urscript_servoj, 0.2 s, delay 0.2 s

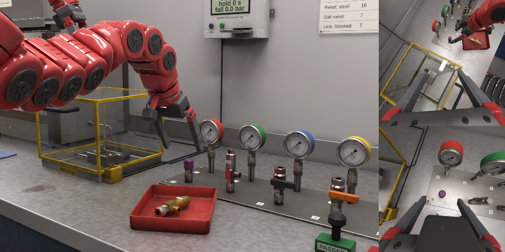R joints 25 16 -25 14 -32 -27 -4, 767 -93 106, 48 6 -87, 12 -99 0, 80. L joints 55 29 -32 10 16 -36 137, 710 146 307, 26 -35 -90, -84 -54 -4, 80. Torso joints 768. Camera 25 -670 332, 79 59 -19, 60 -80 0
servoj([0.4388, 0.2804, -0.4416, 0.2409, -0.5584, -0.4796, -0.0641]) # right
rq_move(0) # right
servoj([0.9654, 0.5032, -0.5533, 0.1716, 0.2718, -0.6300, 2.3989]) # left
rq_move(0) # left
set_torso([0.768])

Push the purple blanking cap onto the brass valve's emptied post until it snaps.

servoj([0.3480, 0.2465, -0.4886, 0.3472, -0.7278, -0.5698, -0.2300]) # right
servoj([0.9634, 0.5036, -0.5519, 0.1707, 0.2725, -0.6288, 2.3980]) # left
